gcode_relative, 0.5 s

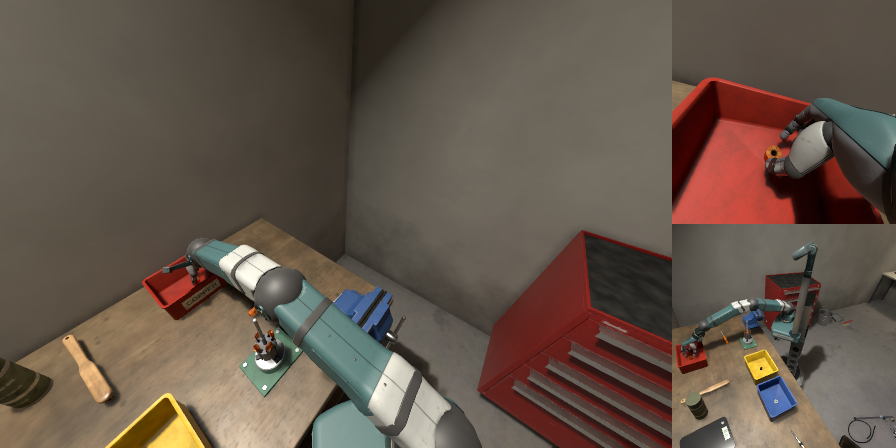R 576 622 944, -12 31 -94, 91 42 2, 23, tips 15 21 124, 15 74 126, 7 43 73. Base. Camera 25 165 1597, 77 -8 -64, -10 -99 0

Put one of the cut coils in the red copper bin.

G91 G1 X-8.4 Y-18.9 Z95.4 A-1.0 B0.0 C0.4 S19.5
M100 (thumb) 0.1 1.3 0.6
M100 (index) 0.6 -0.9 -0.5
M100 (middle) 0.0 0.4 1.3
